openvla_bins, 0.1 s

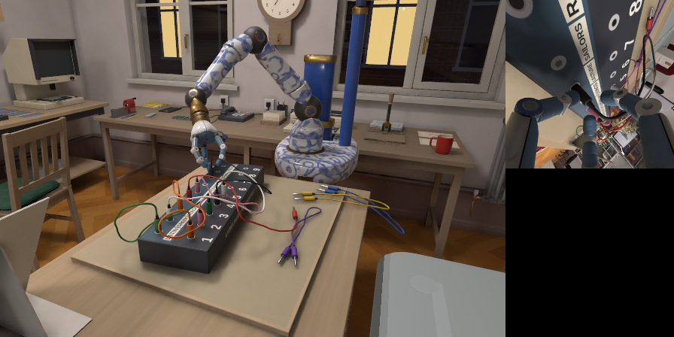R -130 -12 1035, 25 89 -39, 25 -45 -86, 30, tips 0 -23 146, 21 12 146, -20 12 146. Base. Camera 478, 1 -93 -36

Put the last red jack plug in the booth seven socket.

127 125 130 128 128 128 55 128 128 128 126 128 128 129 127 129 128 128 128
